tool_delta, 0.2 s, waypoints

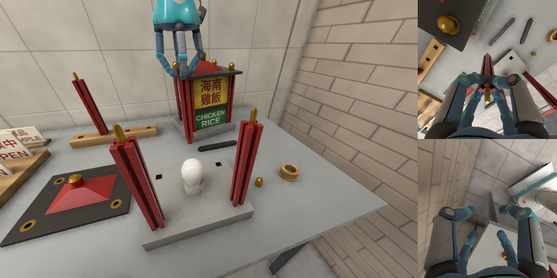R 484 176 105, 0 100 1, -100 0 7, 55, tips 0 -34 123, 34 0 123, 0 34 123, -34 0 123. L -59 57 338, 0 100 0, 96 0 27, 13, tips 0 13 121, 13 0 122, 0 -13 122, -13 0 122. Base. Head 15 35. Camera 306, 0 58 82, 100 0 0

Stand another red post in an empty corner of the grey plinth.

R500500500500500500499t500500500i500500500m500500500r501500500 L462529504500500500487t500477484i467500473m500533474r533500473 E500500
